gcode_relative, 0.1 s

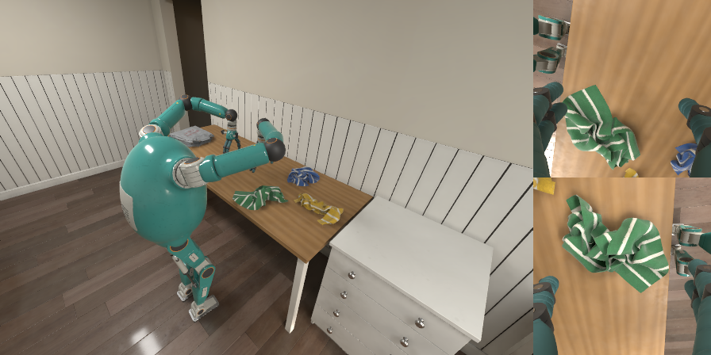R 451 -170 1062, 1 0 -100, -100 1 -1, 126, tips 0 -75 146, 12 74 147, -12 74 146. L 452 116 1044, 0 -1 -100, 96 27 0, 117, tips 0 68 146, 12 -67 147, -12 -66 147. Base. Camera -320 -978 1666, 60 60 -52, 73 -69 5

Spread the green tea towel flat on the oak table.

T2 G91 G1 X-2.1 Y-5.5 Z-8.3 A0.0 B0.0 C4.1 S105.8
T2 M100 (middle) 0.0 1.0 0.3
